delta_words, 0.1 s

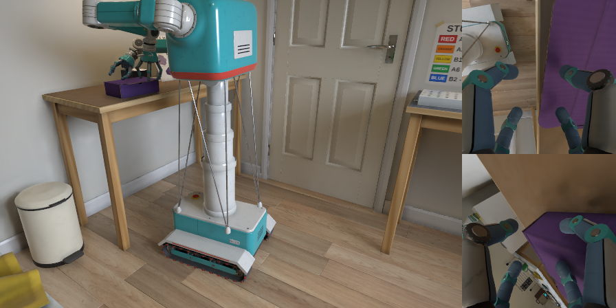R -593 243 1661, -44 64 -64, 89 23 -39, 66, tips 0 -40 123, 40 0 123, 0 39 123, -40 0 124. L -401 235 1567, -13 99 8, -98 -11 -19, 66, tips 0 40 123, 40 0 123, 0 -40 123, -40 0 123. Base. Camera 1133, 0 38 92, 100 0 0

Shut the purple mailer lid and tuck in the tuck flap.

R down 6 away 2 tipaway 1 open 6t500500500i500500500m500506501r500500500 L left 1 away 1 tipaway 0 close 1t500500500i500500500m500500500r499500500 B500500500
